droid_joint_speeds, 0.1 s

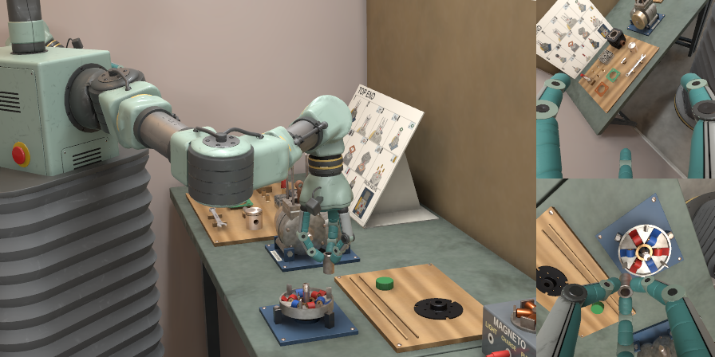R joints 107 118 -105 124 -135 115 70, 182 -555 124, 0 -1 -100, 21 98 -1, 15, tips 0 -16 146, 13 7 146, -14 8 146. L joints 41 55 -3 131 -113 110 -131, 397 212 308, 30 -69 -66, -92 -40 0, 142, tips 0 82 147, 71 -41 147, -71 -41 147. Torso joints 371. Base. Camera -1007 -1310 669, 77 57 -28, 59 -81 -4

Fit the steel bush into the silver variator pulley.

[0.00, 0.20, -0.02, 0.17, -0.05, -0.02, -0.08, 1.00, 0.000, 0.000, 0.000, 0.000, 0.000, 0.000, 0.000, 0.000, 0.000, 0.00, 0.00, -0.01, -0.01, -0.01, 0.00, 0.00, 0.00, 0.000, 0.000, 0.000, 0.000, 0.000, 0.000, 0.000, 0.000, 0.000, 0.002, 0.000, 0.000, 0.00]
